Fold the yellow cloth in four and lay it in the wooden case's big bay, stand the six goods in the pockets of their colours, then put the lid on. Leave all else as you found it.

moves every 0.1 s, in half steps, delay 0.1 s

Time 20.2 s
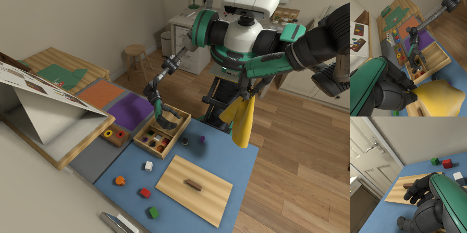C550 R494644366587535465462501407033t515523625i521571625m504571625r488571622l472573609e485648484 L550578337501600500585499447000t516462625i522449626m503453626r488453622l473451609e624580354

hold
hold
hold
hold
hold
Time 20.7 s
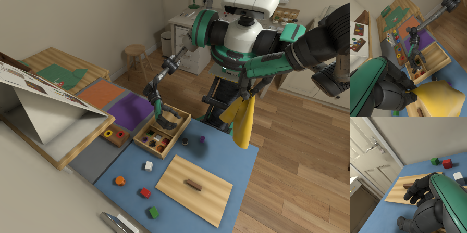C550 R494644366587535465462501407033t515523625i521571625m504571625r488571622l472573609e485648484 L550578337501600500585499447000t516462625i522449626m503453626r488453622l473451609e624580354

hold
hold
hold
Re492496503
Re473476513
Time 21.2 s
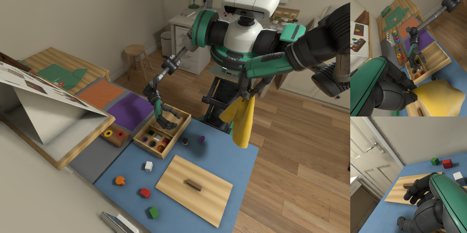C550 R494644366587535465462501407033t515523625i521571625m504571625r488571622l472573609e485648484 L550578337501600500585499447000t516462625i522449626m503453626r488453622l473451609e624580354

Re454456521
Re450444522
R497500502e452444518
R497500502e458444513
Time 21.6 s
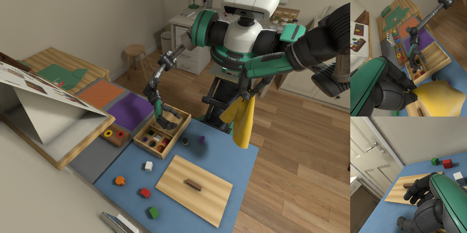C550 R494644366587535465462501407033t515523625i521571625m504571625r488571622l472573609e476638488 L550578337501600500585499447000t516462625i522449626m503453626r488453622l473451609e624580354

Re462444508
Re467446505
R498500501t500499500e471450503
R511500502497504499500t500498500i500502500m500502500r500502500l500502500e481466508
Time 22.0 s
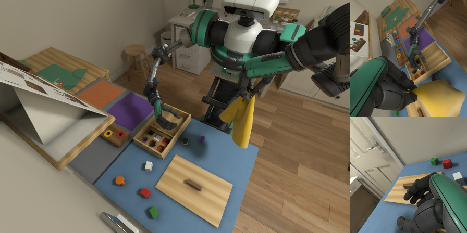C550 R494644366587534465462501407033t515523625i521571625m504571625r488571622l472573609e469627489 L550578337501600500585499447000t516462625i522449626m503453626r488453622l473451609e624580354

R531500503494512494500t500498500e495486518
R563504504489520488500e505504526
R588504506484528484500
R608504507482534481500
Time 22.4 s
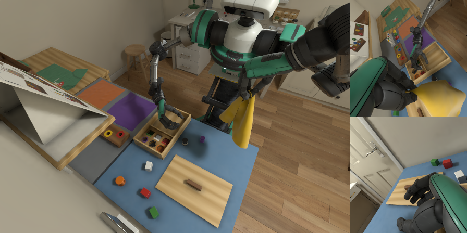C550 R502644366585528455453498412037t515521625i521573625m504573625r488573622l472575609e469626493 L550578337501600500585499447000t516462625i522449626m503453626r488453622l473451609e624580354

R617502506478538478500e501504490
R620502507477540477500e517536472
R621506506480540477500
R620506504482538476500
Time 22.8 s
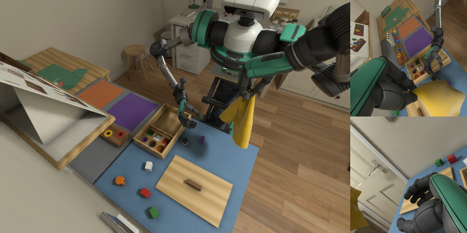C550 R525645367572507431432496427037t515521625i521573625m504573625r488573622l472575609e472632489 L550578337501600500585499447000t516462625i522449626m503453626r488453622l473451609e624580354

R619504502480536477500
R606500489483532482500
R585494472489522488500
R559492463493512493500
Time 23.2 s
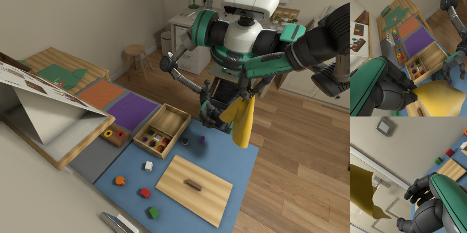C550 R546645365554489416416499446037t515521625i521573625m504573625r488573622l472575609e490652479 L550578337501600500585499447000t516462625i522449626m503453626r488453622l473451609e624580354

R538494463e537518454
R518496473
R506496487
hold
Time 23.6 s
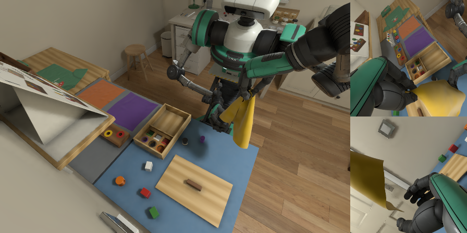C550 R553644358551486415414500449037t515521625i521573625m504573625r488573622l472575609e495654472 L550578337501600500585499447000t516462625i522449626m503453626r488453622l473451609e624580354

hold
hold
hold
R504498488
R507496474
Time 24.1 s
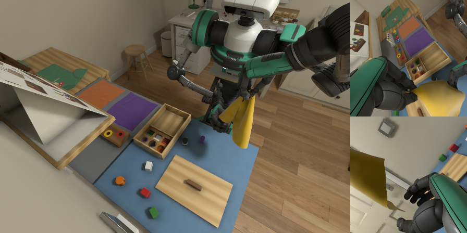C550 R553644358551486415414500449037t515521625i521573625m504573625r488573622l472575609e496654472 L550578337501600500585499447000t516462625i522449626m503453626r488453622l473451609e624580354

R510492464
R512492463
R512494463
R512494463
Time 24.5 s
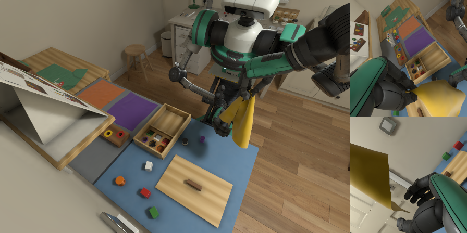C550 R555643350551486415414500449037t515521625i521573625m504573625r488573622l472575609e499654466 L550578337501600500585499447000t516462625i522449626m503453626r488453622l473451609e624580354

R509494467
R508494473
R506496484
hold
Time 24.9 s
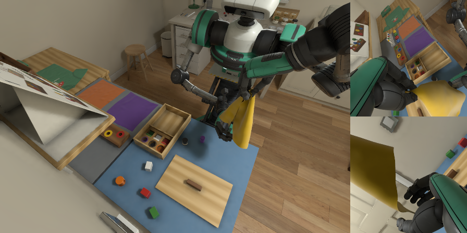C550 R557642345551486415414500449037t515521625i521573625m504573625r488573622l472575609e502654461 L550578337501600500585499447000t516462625i522449626m503453626r488453622l473451609e624580354

R500500500
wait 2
Rt500506500i500495500m500496500r500495500l500495500
hold
Rt500506500i500495500m500496500r500495500l500495500
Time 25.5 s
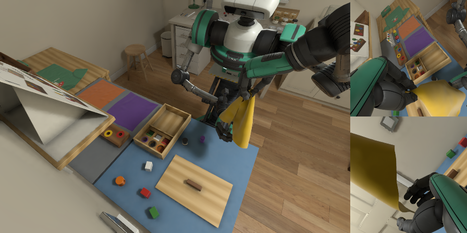C550 R557642344551486415414500449029t515525625i521569625m504570625r488570622l472572609e502654461 L550578337501600500585499447000t516462625i522449626m503453626r488453622l473451609e624580354

Rt500505500i500495500m500496500r500495500l500495500
Rt500505500i500495500m500496500r500495500l500495500
Rt500504500i500495500m500496500r500495500l500495500
Rt500504500i500495500m500496500r500494500l500494500
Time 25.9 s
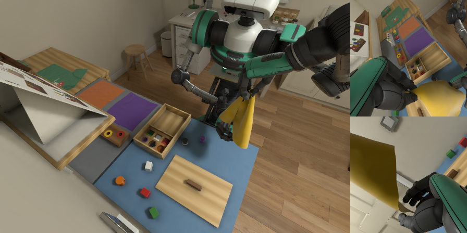C550 R557642344551486415414500449018t515531625i521563625m504565625r488564622l472566609e502654461 L550578337501600500585499447000t516462625i522449626m503453626r488453622l473451609e624580354

Rt500505500i500495500m500496500r500495500l500494500
Rt500505500i500495500m500496500r500494500l500494500
Rt500505500i500495500m500496500r500494500l500494500
Rt500505500i500495500m500496500r500494500l500494500
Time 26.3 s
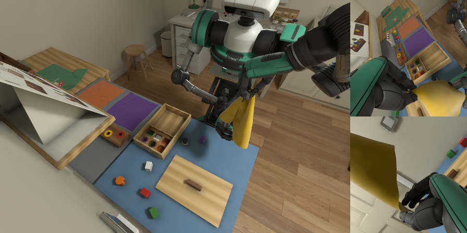C550 R557642344551486415414500449007t515537625i521557626m504560625r487556622l472558609e502654461 L550578337501600500585499447000t516462625i522449626m503453626r488453622l473451609e624580354

Rt500505500i500495500m500495500r500494500l501495500
Rt499505500i500495500m500495500
Rt499506499i500494499m500495500r500494500l500494500
Rt500506499i500493498m500495500
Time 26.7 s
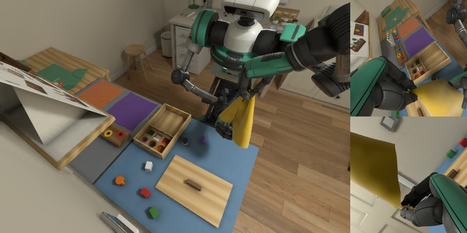C550 R557642344551486415414500449000t515540625i521553626m504554625r487550622l472552610e502654461 L550578337501600500585499447000t516462625i522449626m503453626r488453622l473451609e624580354

Rt500507499m500495500
Rt501502499i499497499m500495500
Rm500494500
Rt501507498i499495499m500499499
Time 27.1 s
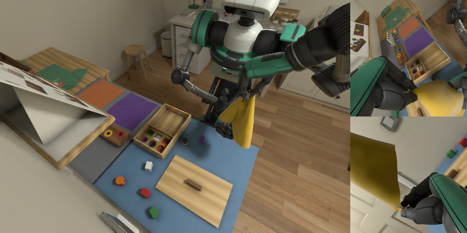C550 R557642344551486415414500449000t514539625i521552626m504550626r487547622l472549610e502654461 L550578337501600500585499447000t516462625i522449626m503453626r488453622l473451609e624580354

Rt502513496i499494498m500499498
Rt502514496i499493498
hold
hold
hold
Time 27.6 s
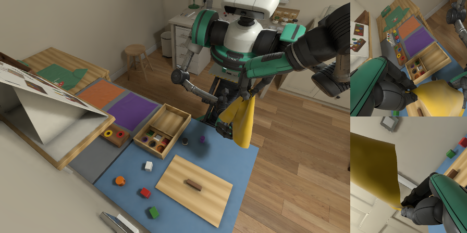C550 R557642344551486415414500449000t514542625i521552626m504551626r487547622l472549610e502654461 L550578337501600500585499447000t516462625i522449626m503453626r488453622l473451609e624580354

hold
R494498502501488502500 L508502494
R485496503501472502500 L517506489
R475494502500454500500 L527510479
R471490503500444500500 L533514473
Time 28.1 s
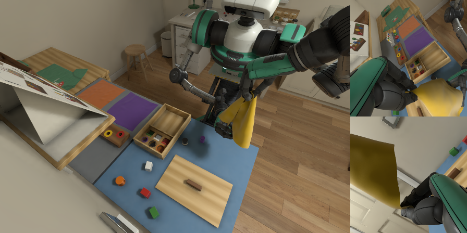C550 R556641345561487422421500439000t514542625i521552626m504551626r487547622l472548610e494650463 L552578336501600500585499447000t516462625i522449626m503453626r488453622l473451609e626581354

R473490503503446501500 L533514473
R481490503502454503500 L530512480
R488488503502460503500 L528510484
R487488502503462505500 L529510483
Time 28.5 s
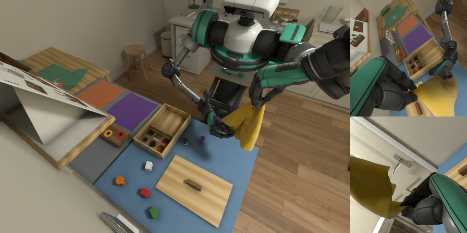C550 R552639346584488448447499415000t514542625i521553626m503552626r487547622l472548610e488647466 L558581331500600500585500447000t516462625i522449626m503453626r488453622l473451609e630583354

R477480506506456513500 L545520474
R472470512509448525500 L569530466e554518505
R473442518509450539500i500492497 L585542462e570520508
R479430519510462551500 L590550466502498499500e569528509
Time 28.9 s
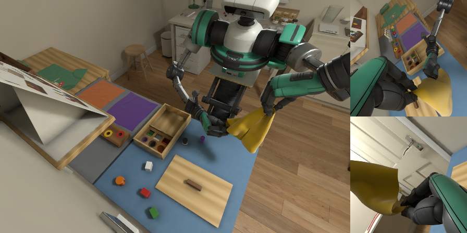C550 R549634349597501477477499403000t514542625i521553626m503552626r487547622l472548610e488646464 L569586325500600500585500447000t516462625i522449626m503453626r488453622l473451609e639586354

R484424520511474563500 L580564476503494498500e569534514
R487422521511482570500 L565576486508488497500e566536516
R489424517508492574500 L541590497511484495500
R491430511508498574500 L521600506516478494500
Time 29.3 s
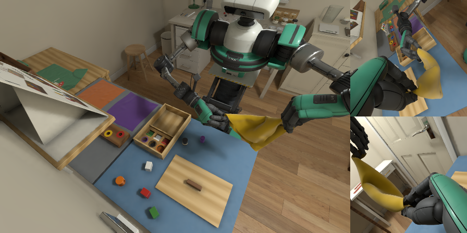C550 R545621354590544494493501400000t514542625i522553626m503552626r487547622l472548610e473622455 L584600321502600503588500452000t516462625i522449626m503453626r488453622l473451609e653593358

R493434507507502575500 L504606514519476492500
R494436506507504575500 L498608516519474492500
R499440506506504573500 L496604515517474493500
R499446506506506566500 L496594515516476494500
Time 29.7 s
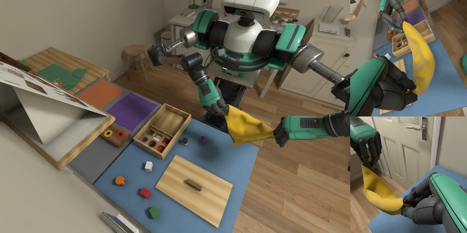C550 R543610356556583496490501400000t514543625i522553626m503552626r487547622l472548610e473600445 L586622324505599516594500467000t516462625i522449626m503453626r488453622l473451609e661601362

R501458504506504552500 L496574512514482496500
R501470504504502536500 L497550509509488496500
R499486503501500519500 L498526504
R498494501500500507500
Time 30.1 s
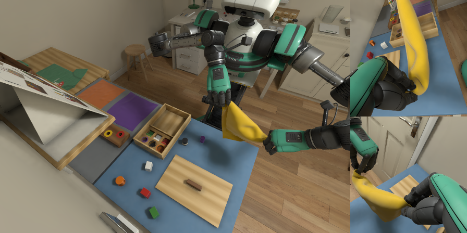C550 R542603356527596497487501401000t514543625i522553626m503552625r487547622l472548610e477589439 L585635327506597525598500478000t516462625i522449626m503453626r488453622l473451609e663604363

L498500501500498500500
R501500502
hold
hold
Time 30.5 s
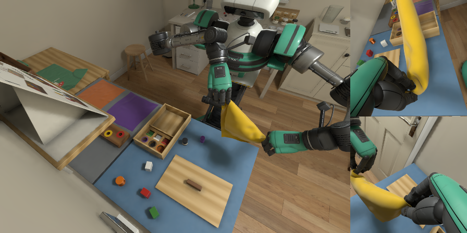C550 R542603357525597497487500401000t514543625i522553626m503552625r487547622l472548610e477588439 L585636327506597525598499479000t516462625i522449626m503453626r488453622l473451609e663604363

hold
Lt500490497i499506498m501501499r500498500l499498500
Lt500500498i499496500m500492500r499490501l498492501
Lt500510499i499486500m500482500r500485500l498484501
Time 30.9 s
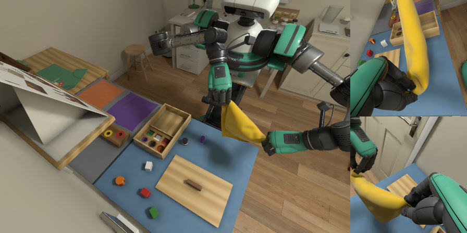C550 R542603357526597497487500401000t514543625i522553626m503552625r487547622l472548610e477588439 L585636327506597525598500479000t516462625i522449626m504452626r488452622l472450609e663604363

Lt500513499i499483500m500484500r500484500l500484500
Lt500513500i500485499m501488499r501490499
Lt500506500i500492499m500493500r500492500l501494499
Lr500495500l501495499
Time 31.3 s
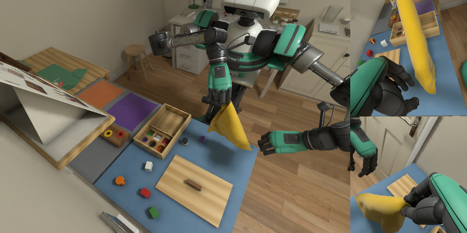C550 R542603357526597497487500401000t514543625i522553626m503552625r487547622l472548610e477588439 L585636327506597525598500479026t515474624i521432626m504435625r488435622l472433610e663604363

hold
Lm500499500
hold
hold
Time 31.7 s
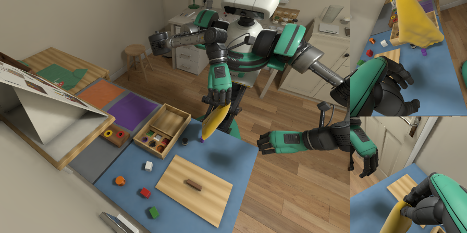C550 R542603357526597497487500401000t514543625i522553626m503552625r487547622l472548610e477588439 L585636327506597525598500479029t515475624i521431625m504431625r487431622l473429609e663604363

hold
R502498499499496503500 L508498494503496501500
R503498501497488507500 L518496483510486501500
R506498498494480513500 L532492469522474500500
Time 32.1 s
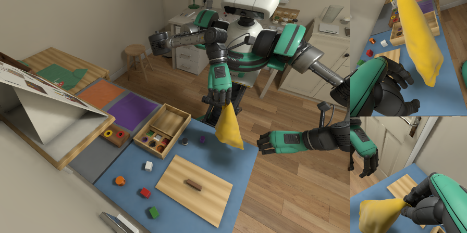C550 R542603356524597497489500401000t514543625i522553626m503552625r487547622l472548610e477588438 L586635326505596527598500481029t515475624i521431625m504431625r487431622l473429609e664604364

R508500497492472520500 L544490458532462501500e511488505
R509500496489464524500 L546492457538452503500e514492507
R509500499489460527500 L534496465543448507500
R509498499489458527500 L517504482545448513500
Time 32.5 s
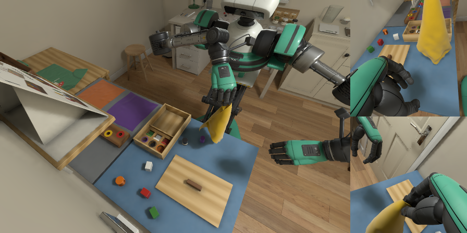C550 R543603356511599495511494401000t514543625i522553626m503552625r487547622l472548610e478587438 L593634319493588548599502510029t515475624i521431625m504431625r487431622l473429609e666603365

R509498499489458527500 L501510497545448518500
R509498499489460527500 L490516507545450521500
R512500499489460527500 L484518513544450523500
R512500499489458527500 L483518514543452524500
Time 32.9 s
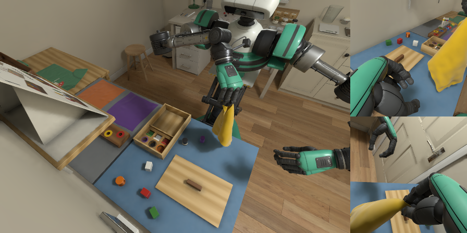C550 R544603355494599488540491409000t514543625i522553626m503552625r487547622l472548610e479587436 L592635319463566565589505545029t515475624i521431625m504431625r487431622l473429609e674604371

R509500499486458526500 L484518516540454521500
R507498500485458524500 L486516514534462518500
R507500500482460524500e494498506 L489510512525472512500
R507500500481460522500 L493506507514484507500
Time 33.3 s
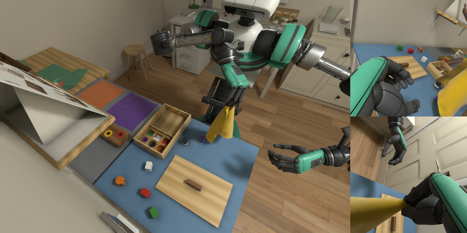C550 R546603355482595475566493426000t514543625i522553626m503552626r487547622l472548610e479587437 L587638322436542564571502571029t515475624i521431625m504431625r487431622l473429609e681601377

R507502500477460520500 L498502504507492503500
R508504502475460517500
R508502502474460515500
R507502500472460512500
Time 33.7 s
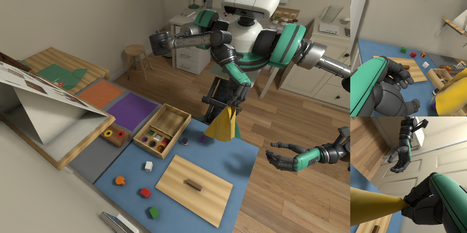C550 R547603354479586454585493448000t514543625i522553626m503552626r487547622l472548610e477590439 L587638323431538562567499574029t515475624i521431625m504431625r487431622l473429609e681601378

R506502498469460508500
R506504498468462507500
R504504499467462505500
R506504498467462505500
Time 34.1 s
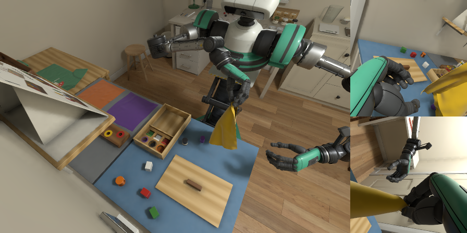C550 R549603353489573432596491475000t514543625i522553626m503552626r487547622l472548610e473597444 L587638323431538562567499574029t515475624i521431625m504431625r487431622l473429609e681601378

R506504498467462505500
R506504498466462506500
R503504498466462506500
R504504495467462505500
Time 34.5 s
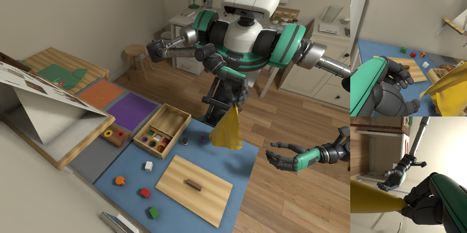C550 R551603352507554416600492503000t514543625i522553626m503552626r487547622l472548610e472605448 L587638323431538562567499574029t515475624i521431625m504431625r487431622l473429609e681601378

R504504495470464506500
R505504497473470503500
R503502498481478503500
R502500499489488502500
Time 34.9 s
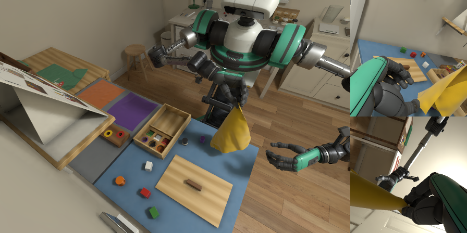C550 R552603351526537411596498527000t514543625i522552626m503552626r487547622l472548610e473613449 L587638323431538562567499574029t515475624i521431625m504431625r487431622l473429609e681601378

R502500499494494502500
hold
R500500500500500500500
hold
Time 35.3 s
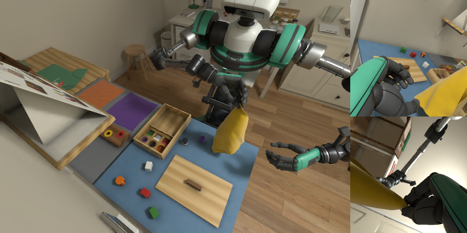C550 R552603351529534411595500531000t514543625i522552626m503552626r487547622l472548610e474614449 L587638323431538562567499574029t515475624i521431625m504431625r487431622l473429609e681601378

hold
hold
hold
hold
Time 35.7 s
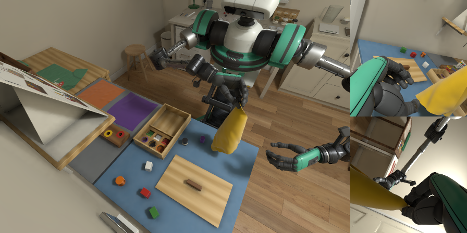C550 R552603351529534411595500531000t514543625i522552626m503552626r487547622l472548610e474614449 L587638323431538562567499574029t515475624i521431625m504431625r487431622l473429609e681601378

hold
hold
hold
hold
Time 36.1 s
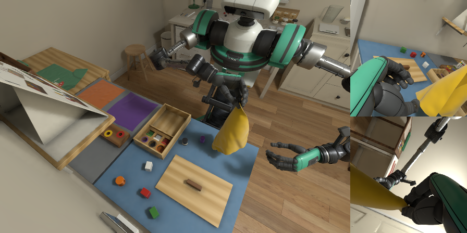C550 R552603351529534411595500531000t514543625i522552626m503552626r487547622l472548610e474614449 L587638323431538562567499574029t515475624i521431625m504431625r487431622l473429609e681601378

hold
hold
hold
hold
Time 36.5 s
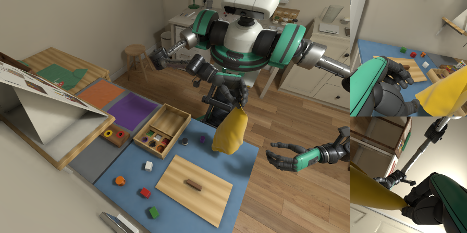C550 R552603351529534411595500531000t514543625i522552626m503552626r487547622l472548610e474614449 L587638323431538562567499574029t515475624i521431625m504431625r487431622l473429609e681601378

hold
hold
hold
hold
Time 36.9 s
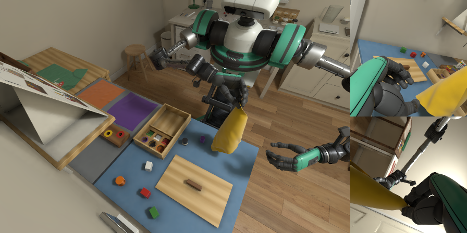C550 R552603351529535411595500531000t514543625i522552626m503552626r487547622l472548610e474614449 L587638323431538562567499574029t515475624i521431625m504431625r487431622l473429609e681601378

hold
hold
hold
hold
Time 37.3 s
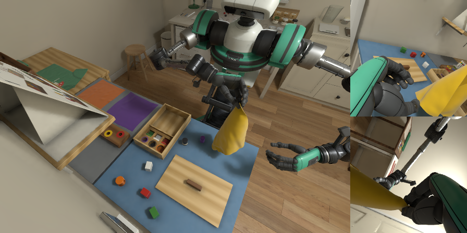C550 R552603351529535411595500531000t514543625i522552626m503552626r487547622l472548610e474614449 L587638323431538562567499574029t515475624i521431625m504431625r487431622l473429609e681601378

hold
hold
hold
hold
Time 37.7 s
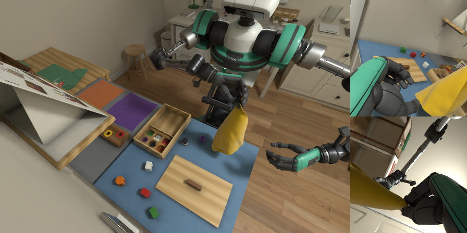C550 R552603351529534411595500531000t514543625i522552626m503552626r487547622l472548610e474614449 L587638323431538562567499574029t515475624i521431625m504431625r487431622l473429609e681601378

hold
hold
hold
hold
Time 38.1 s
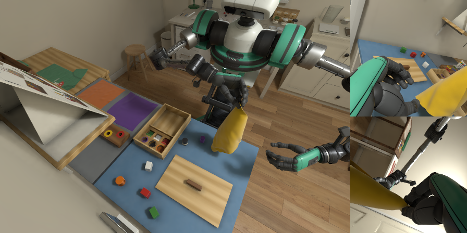C550 R552603351529534411595500531000t514543625i522552626m503552626r487547622l472548610e474614449 L587638323431538562567499574029t515475624i521431625m504431625r487431622l473429609e681601378

hold
hold
hold
hold
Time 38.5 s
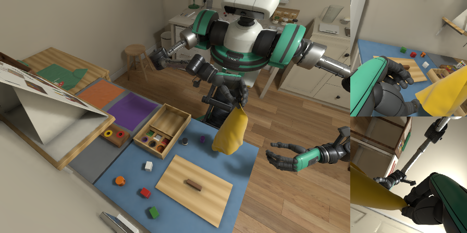C550 R552603351529534411595500531000t514543625i522552626m503552626r487547622l472548610e474614449 L587638323431538562567499574029t515475624i521431625m504431625r487431622l473429609e681601378

hold
hold
hold
hold
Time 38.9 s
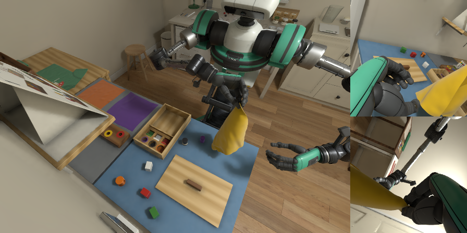C550 R552603351529534411595500531000t514543625i522552626m503552626r487547622l472548610e474614449 L587638323431538562567499574029t515475624i521431625m504431625r487431622l473429609e681601378

hold
hold
hold
hold
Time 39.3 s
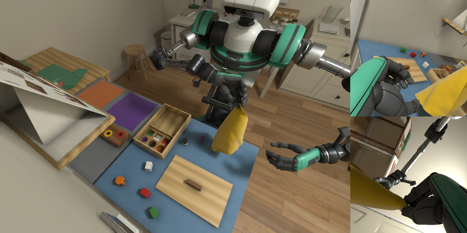C550 R552603351529535411595500531000t514543625i522552626m503552626r487547622l472548610e474614449 L587638323431538562567499574029t515475624i521431625m504431625r487431622l473429609e681601378

hold
hold
hold
hold
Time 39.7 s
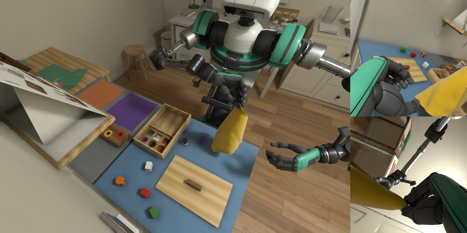C550 R552603351529534411595500531000t514543625i522552626m503552626r487547622l472548610e474614449 L587638323431538562567499574029t515475624i521431625m504431625r487431622l473429609e681601378

hold
hold
hold
hold
